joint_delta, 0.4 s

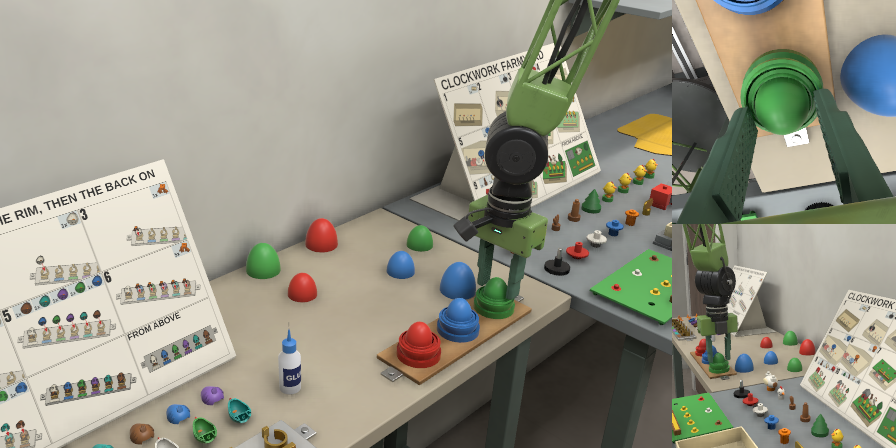R joints 0 29 135 0 16 -57, 612 -3 42, 0 0 -100, 84 -54 0, 44. Torso joints 555. Base. Camera 636 1064 699, 19 -86 -47, -97 -22 1

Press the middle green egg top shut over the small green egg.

R513479478501543486500 B500500500
